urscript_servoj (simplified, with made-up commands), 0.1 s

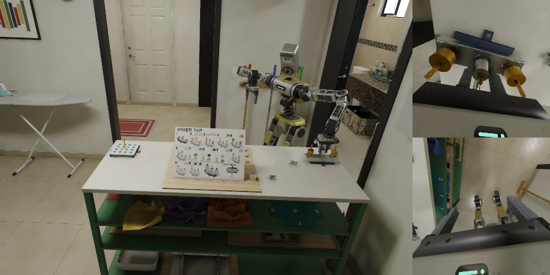R joints 108 13 -87 90 108 -97 79, 405 8 262, 0 0 -100, 0 -100 0, 110. L joints 41 107 -69 80 114 -73 36, 223 630 81, -6 -12 -99, 91 -41 0, 33. Torso joints 443. Base. Camera 1620 1704 927, -39 -81 -44, -90 42 3
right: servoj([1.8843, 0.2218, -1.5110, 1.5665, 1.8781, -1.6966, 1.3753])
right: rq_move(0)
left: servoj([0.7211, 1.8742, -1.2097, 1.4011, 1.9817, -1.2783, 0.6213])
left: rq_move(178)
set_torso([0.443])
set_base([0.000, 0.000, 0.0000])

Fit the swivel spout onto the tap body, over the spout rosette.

left: servoj([0.7192, 1.8677, -1.2150, 1.3950, 1.9841, -1.2732, 0.6184])
left: rq_move(201)
set_base([0.000, 0.000, -0.0002])
